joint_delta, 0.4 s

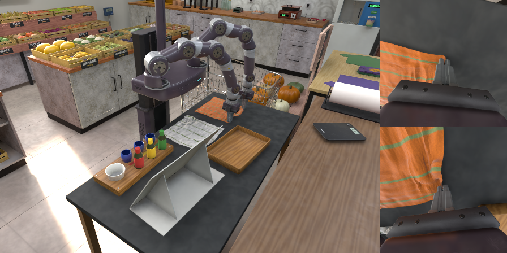R joints -56 68 17 70 0 25 147, 314 190 13, 0 0 -100, 100 -2 0, 2. L joints 40 45 46 81 -4 9 -127, 316 410 13, -2 0 -100, 100 -1 -2, 2. Torso joints 824. Base. Camera 856 -1102 836, -46 71 -54, 83 56 2

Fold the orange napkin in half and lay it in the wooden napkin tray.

R500498501501496498504498 L500499500502513496487498 B500500500
